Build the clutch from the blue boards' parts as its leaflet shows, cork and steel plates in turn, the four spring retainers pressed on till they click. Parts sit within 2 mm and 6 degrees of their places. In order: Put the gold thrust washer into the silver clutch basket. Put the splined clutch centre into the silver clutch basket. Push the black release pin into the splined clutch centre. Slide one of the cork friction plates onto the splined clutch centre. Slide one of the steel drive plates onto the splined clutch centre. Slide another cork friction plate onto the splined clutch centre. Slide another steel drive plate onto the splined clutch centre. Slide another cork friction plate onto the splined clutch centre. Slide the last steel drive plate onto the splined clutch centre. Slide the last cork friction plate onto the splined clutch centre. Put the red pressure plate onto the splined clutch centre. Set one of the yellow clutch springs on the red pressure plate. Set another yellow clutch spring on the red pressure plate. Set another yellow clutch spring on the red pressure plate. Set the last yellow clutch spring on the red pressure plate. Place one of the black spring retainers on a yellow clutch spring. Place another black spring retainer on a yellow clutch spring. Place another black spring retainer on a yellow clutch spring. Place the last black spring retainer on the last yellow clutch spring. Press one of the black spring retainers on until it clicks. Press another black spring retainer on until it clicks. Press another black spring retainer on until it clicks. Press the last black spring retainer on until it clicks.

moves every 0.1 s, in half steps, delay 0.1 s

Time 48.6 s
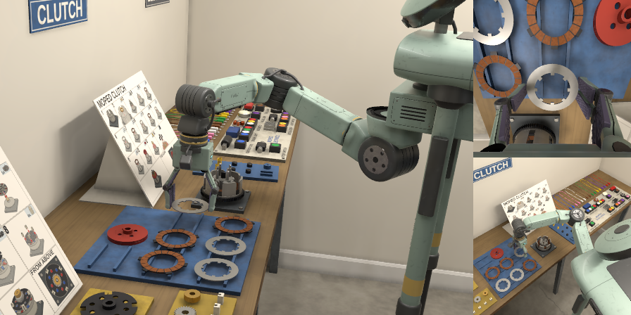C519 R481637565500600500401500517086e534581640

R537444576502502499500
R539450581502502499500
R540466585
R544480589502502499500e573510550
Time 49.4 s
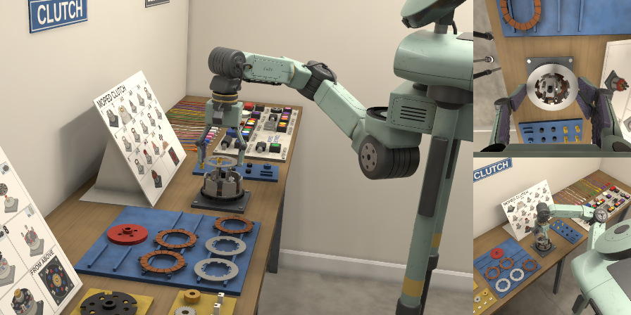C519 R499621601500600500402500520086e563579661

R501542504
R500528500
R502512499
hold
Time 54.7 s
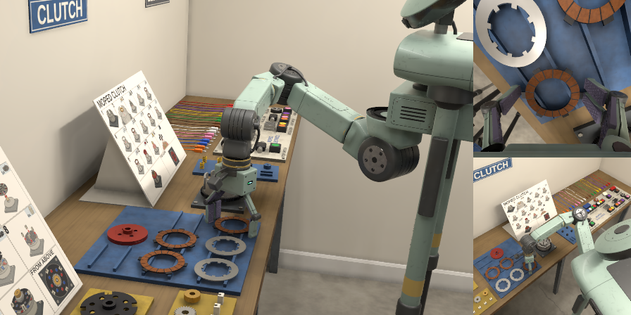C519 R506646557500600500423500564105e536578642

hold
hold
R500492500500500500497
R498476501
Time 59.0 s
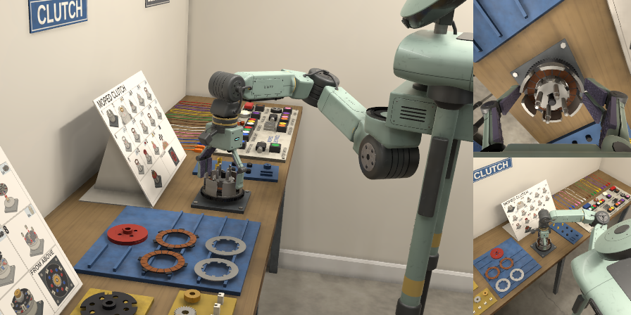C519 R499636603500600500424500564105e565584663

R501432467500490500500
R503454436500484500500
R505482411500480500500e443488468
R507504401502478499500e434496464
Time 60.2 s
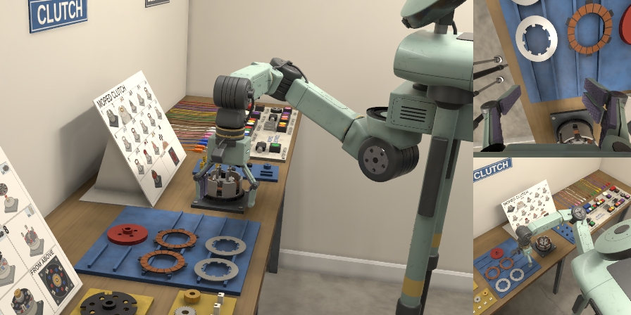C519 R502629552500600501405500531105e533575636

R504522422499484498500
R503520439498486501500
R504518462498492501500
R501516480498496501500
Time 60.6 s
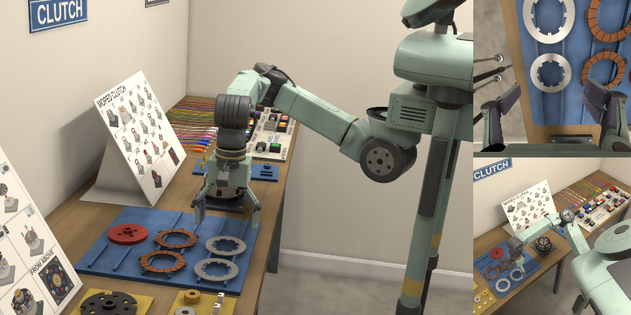C519 R503634535501600501402500519105e523576622

R498510494
R499504498
hold
hold
hold
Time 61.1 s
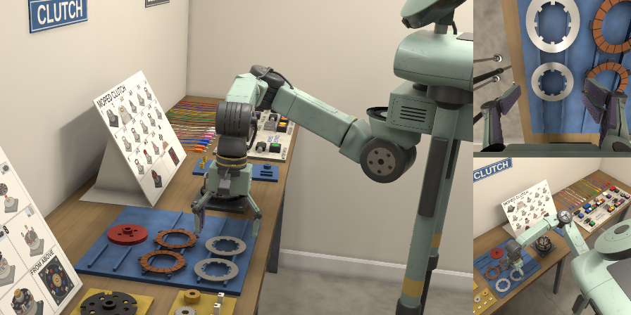C519 R503637532500600500401500517105e522577620

R501510502500500500488
R500522503
R498530501
R498530501
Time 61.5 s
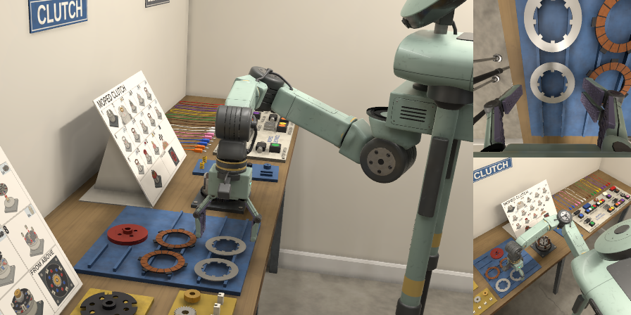C519 R503640532500600500401500517098e521578621

R501524502
R501518502
R500510500
hold
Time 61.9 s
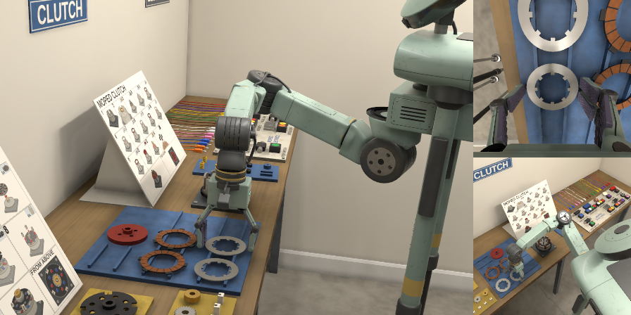C519 R503644533500600500401500517093e521580621

hold
hold
R500500500500500500492
hold
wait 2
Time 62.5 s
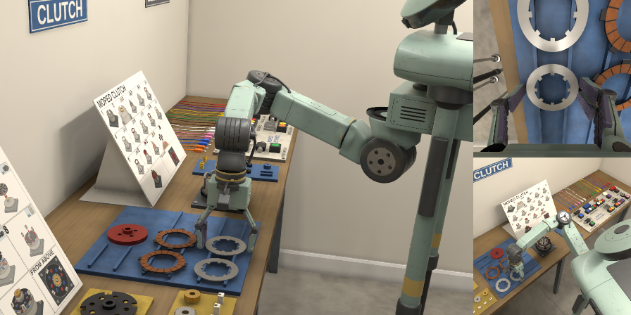C519 R503645533500600500401500517089e521581621

R500500500500500500497
hold
hold
R500484500500500500496
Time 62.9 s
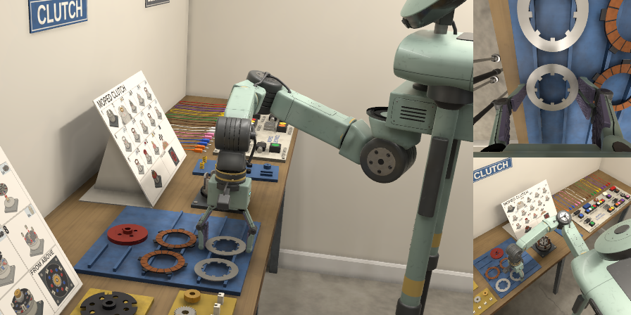C519 R503645533500600500401500517086e521581621

R498468504500500500508
R498454525
R498450549
R496454575500502500500
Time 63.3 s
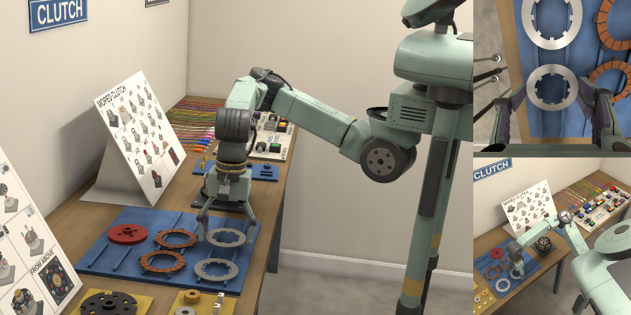C519 R503639535500600500401500517086e522578623

R497462590
R498466598
R497466600
R496468596502502499500
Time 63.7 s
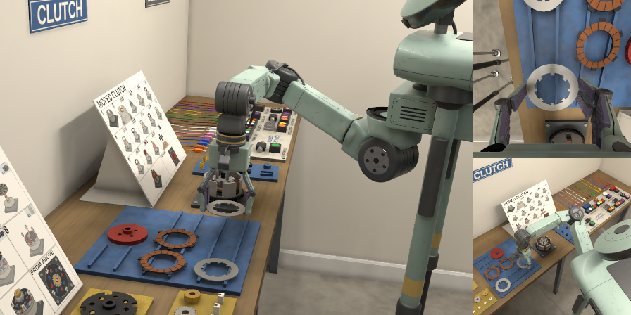C519 R502630553499600500402499518086e534576638

R496470596e554512556
R496470596e556514552
R496474599
R496480602502502499500
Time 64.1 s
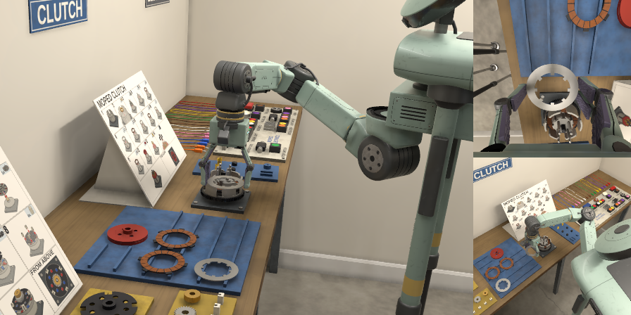C519 R501623574500600500402500519086e547578651

R494488603e570496540
R495498600e573482532
R497508590
R498528558
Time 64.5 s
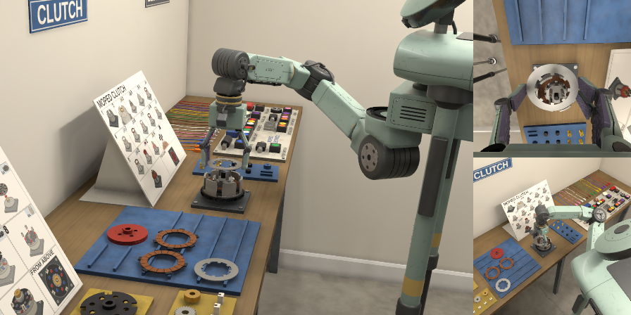C519 R500620597501600500402501520086e562578660

R497546524
R498542504
R500528500
R502514499
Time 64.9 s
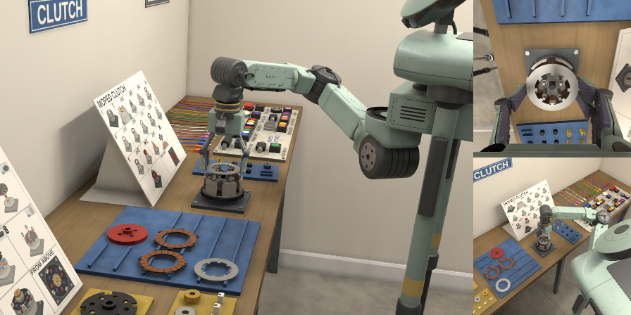C519 R500627605501600500402501520086e566582663

R502504499498502501500
hold
hold
hold
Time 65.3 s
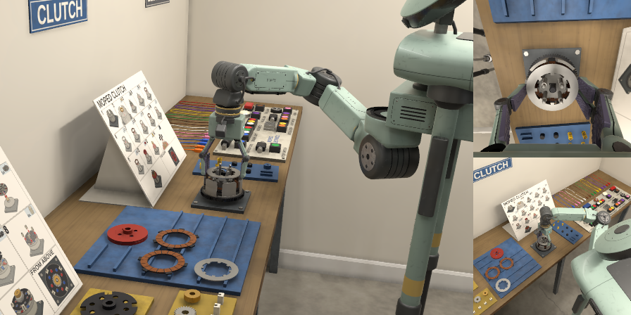C519 R500629605500600500402500520086e567583664

R500504500
R500506500
hold
R500502500
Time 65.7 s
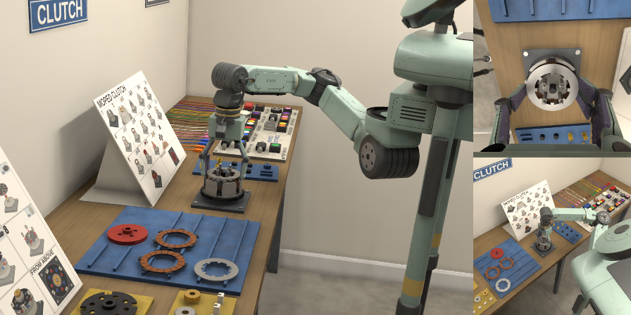C519 R500630604500600500402500520086e567584664

hold
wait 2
R500500500500500500510
R500500500500500500507
hold
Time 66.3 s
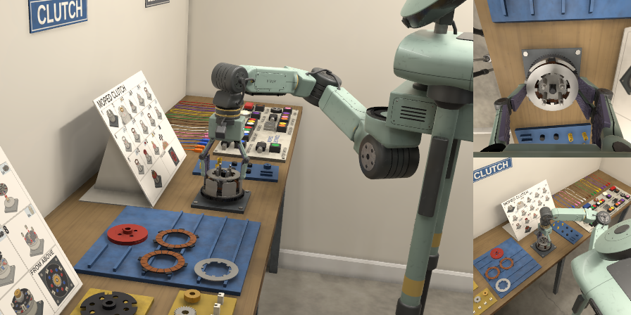C519 R500630604500600500402500520087e567584664

hold
hold
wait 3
R500484500500500500512
R497464497500502500500
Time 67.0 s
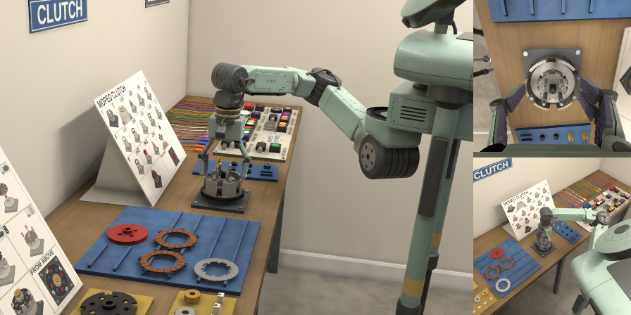C519 R500630604500600500402500520093e567584664

R493450480500506500500
R486448459502512499500
R475470432502516499500
R469498410500518500500
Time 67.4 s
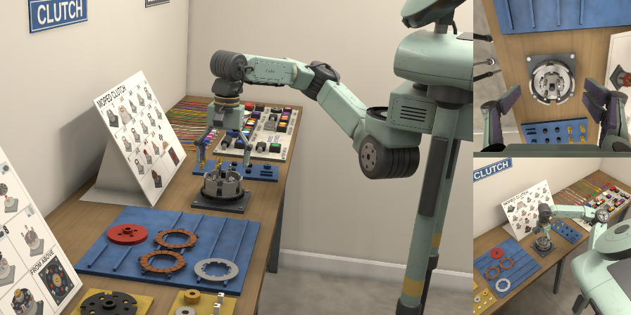C519 R499621600500600500403500525105e563578660

R464516398500520500500
R466520400500520500500
R465524403498520501500
R464528401498520501500
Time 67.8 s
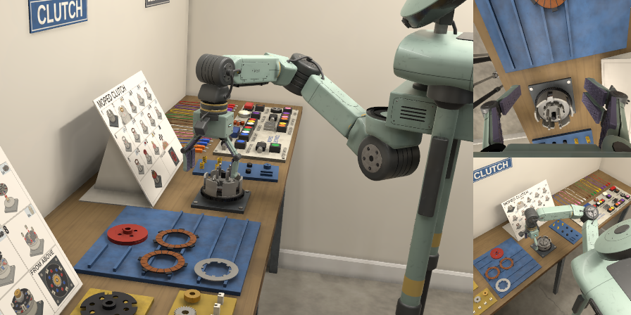C519 R492622582501600501407501537105e547572649

R466532400498520501500e424518434
R465532403498520501500e424536434
R465532406498520501500e434528430
R468532409498518501500
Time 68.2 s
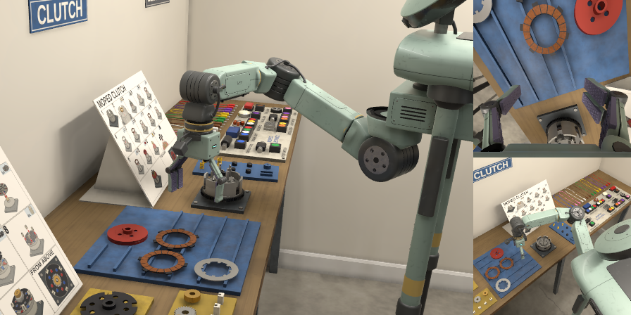C519 R484629558501600500415501553105e531575634

R473528420500516503500
R479524439500512503500
R486522462498508501500
R491520481
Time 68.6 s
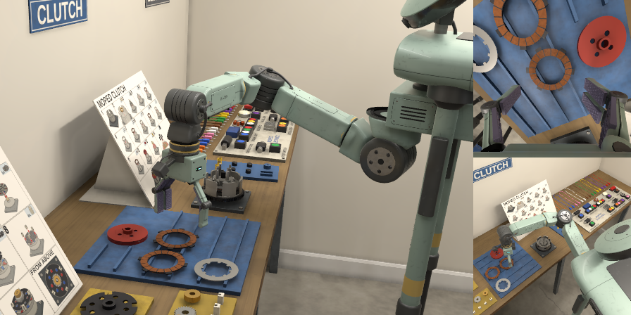C519 R478634542501600501421500562105e521577619

hold
R500502497
hold
hold
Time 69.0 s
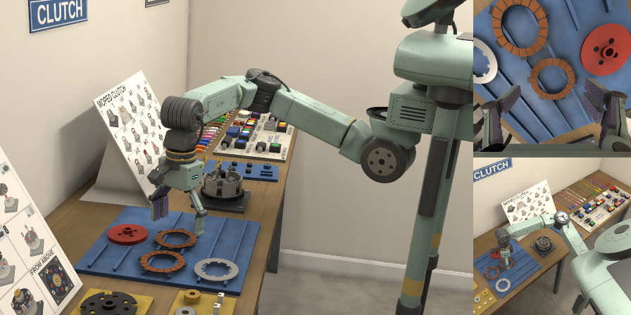C519 R477637538500600500423500564105e520579618

hold
R500512500500502500500
R500524500
R500532500
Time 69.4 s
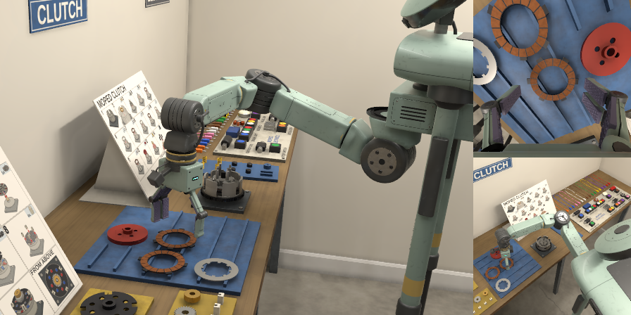C519 R477639538500600500424500564105e520579618

R498534501
R500526500
R501518502
hold
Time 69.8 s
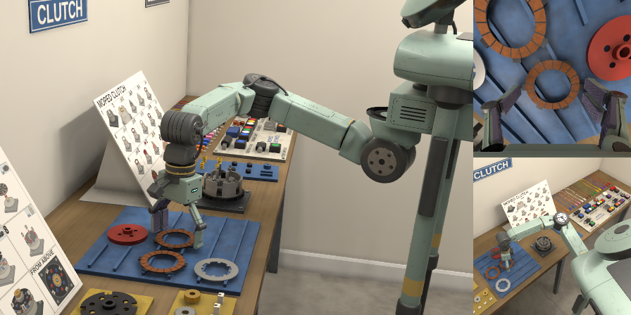C519 R477645538500600500423500564105e519582618

R500502500
hold
hold
R500500500500500500494
hold
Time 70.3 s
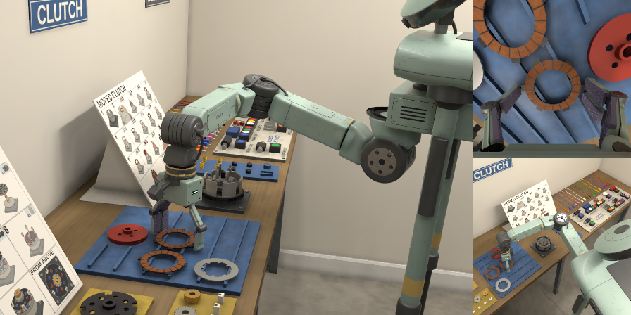C519 R477646538500600500424500564105e519583618

hold
hold
R500498500
R500486500
R501468502
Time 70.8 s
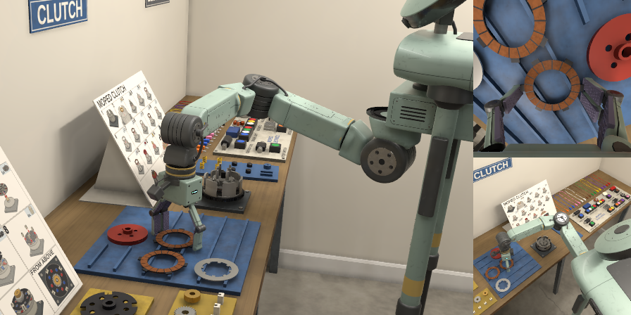C519 R477646538500600500423500564100e519583618

R507448518500500500497
R513440536500500500496
R521448564500500500508
R530462583
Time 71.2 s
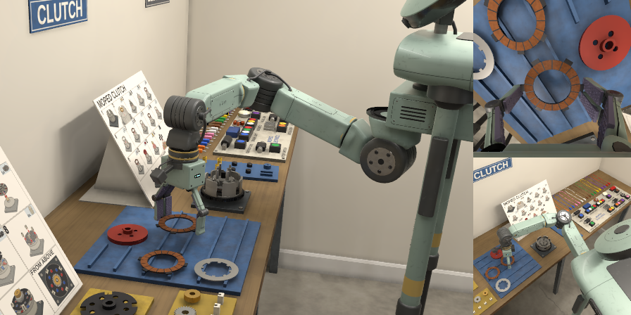C519 R478636542500600500424500564100e522578621

R532466594
R533468593
R533470593
R533470593
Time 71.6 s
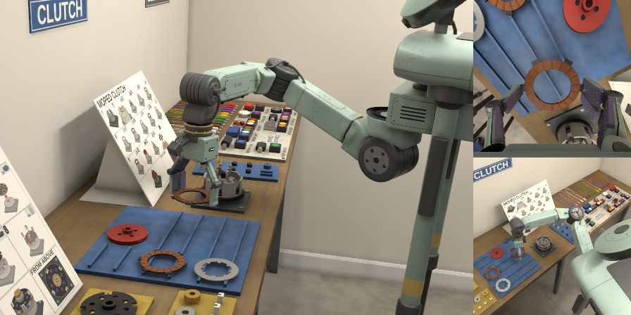C519 R485628561499600499423500564100e534574637

R533472596
R535476597
R535486597
R535494597e572520552
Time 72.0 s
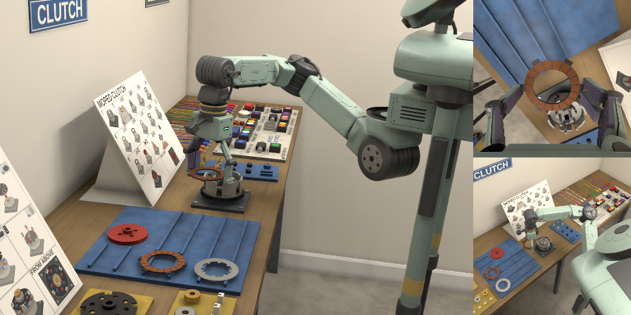C519 R492622582500600499423500564100e550574651

R535500597
R531508587
R520526557
R510544526
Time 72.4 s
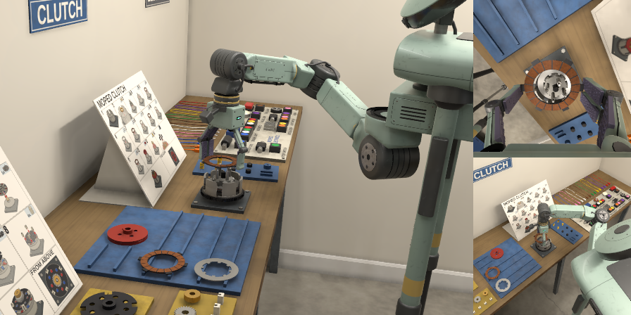C519 R500622602500600499423500564100e566578662

R502542509
R501528502
R500514500
hold
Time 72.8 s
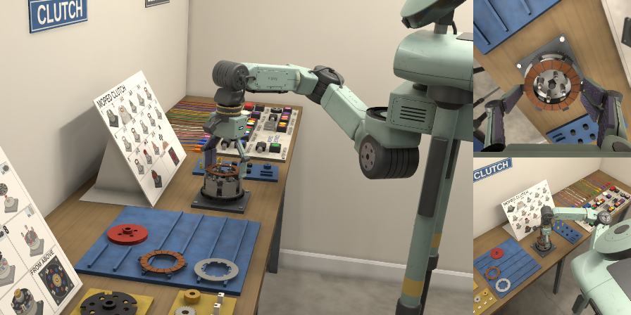C519 R501630606500600500423500564100e568583664

hold
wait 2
R499506498
R499514498498500501500
R500520500
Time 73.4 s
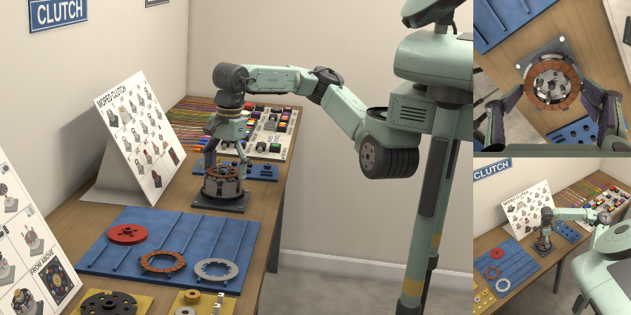C519 R501631606500600500423500564100e568583664

R500522500
R500520500
R500518500
hold
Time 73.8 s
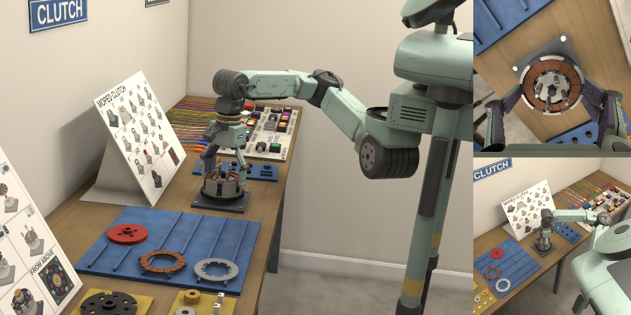C519 R501635606500600499423500564100e569585665

R500502500
hold
R500500500
R500500500500500500510
R500500500500500500506
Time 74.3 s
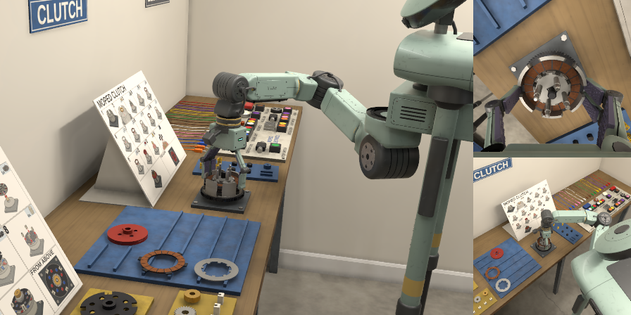C519 R501636606500600499423500564100e569586665

hold
hold
R500498500
R500484500
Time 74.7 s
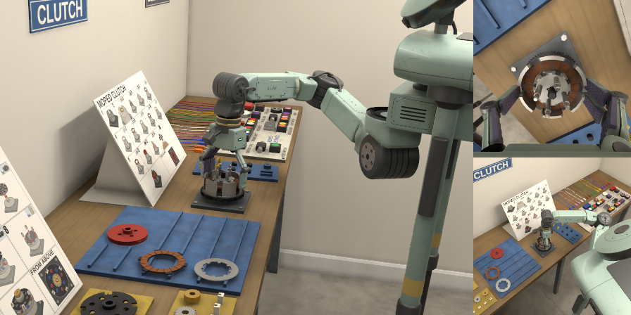C519 R501636606500600499423500564106e569586665

R500464500
R500438500
R499424493500498500500
R499440459500492500500
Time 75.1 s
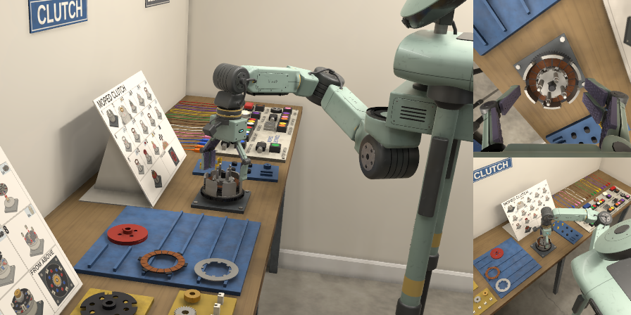C519 R501631606500600499423500564106e569582664

R498468422500486500500
R498492398502484499500
R497506394500484500500
R497514391500484500500
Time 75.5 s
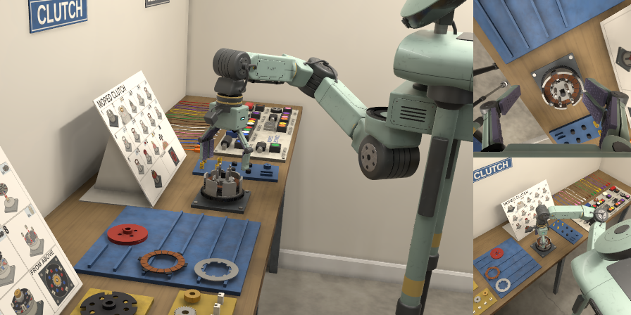C519 R500620592500600500418500558106e560576658

R499518392500484500500
R497518391500484500500
R496520395499484498500
R497518396497484500500
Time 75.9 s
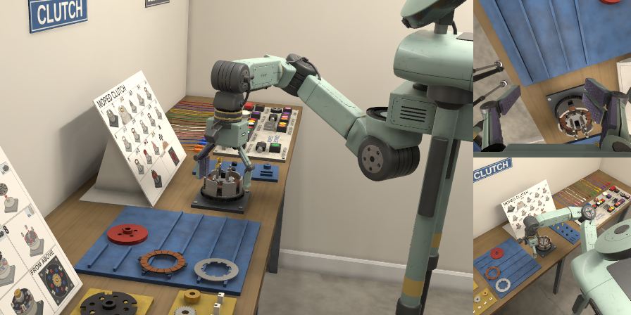C519 R500624568500600501412500547106e544573646

R499518395498484501500
R499520392498484501500
R496520392498484501500
R496518395500486500500e443512414
